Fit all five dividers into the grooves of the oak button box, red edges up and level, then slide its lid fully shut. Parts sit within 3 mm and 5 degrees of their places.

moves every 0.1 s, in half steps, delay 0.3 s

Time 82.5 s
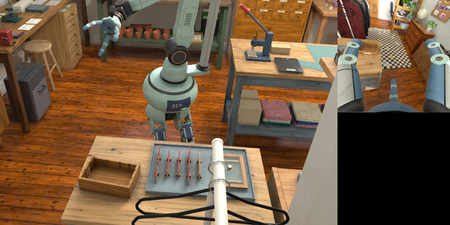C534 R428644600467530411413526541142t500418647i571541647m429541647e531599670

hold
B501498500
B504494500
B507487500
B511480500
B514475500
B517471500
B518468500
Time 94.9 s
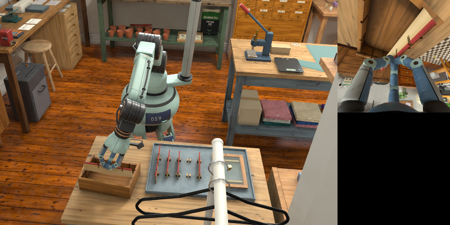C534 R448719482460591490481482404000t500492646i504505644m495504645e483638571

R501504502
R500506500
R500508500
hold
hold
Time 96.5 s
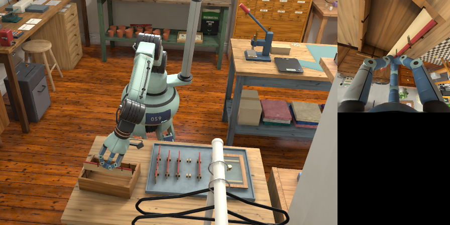C534 R447719483460591492480483403000t500492646i504505644m495504645e483638571

R502504499
R501506502
hold
R500502500
R499502498
R499504498
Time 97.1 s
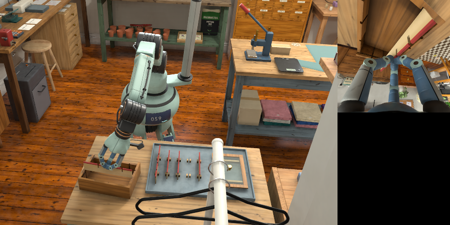C534 R447720483460591490480481404000t500492646i504505644m495504645e483637572

R499504498
R500504500
R501504502
hold
R500500500
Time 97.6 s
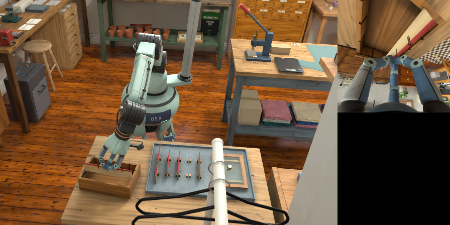C534 R447721483460591490480481404000t500492646i504505644m495504645e483638571

hold
R500502500
R500508500499500502500
R500518500497500503500
R500526500
R500530500
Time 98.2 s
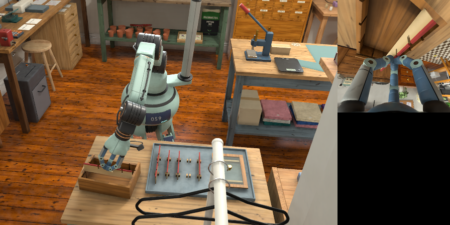C534 R447721483460591490480481404000t500492646i504505644m495504645e483638571

R500534500
R500534500
R500530500
R500522500
R500512500
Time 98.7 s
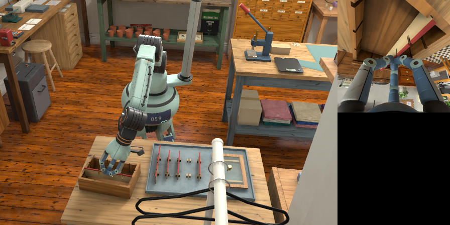C534 R447728483458590489481479404000t500492646i504505644m495504645e483640570

R500508500
hold
hold
hold
R500498500t500515491i483489487m518489486
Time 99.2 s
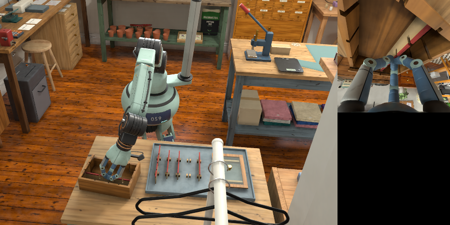C534 R447734483458590489481479404000t500492646i504505644m495504645e483642569

R500496500t500499500i499500500m501500500
R500490500t500498500i502501500m498501500
R500482500t500496500i503502500m497502500
R500468500t500490500i509504501m491505500
R505454503498502499500i509504501m491505500
R527450515489520491500i509503502m492504501
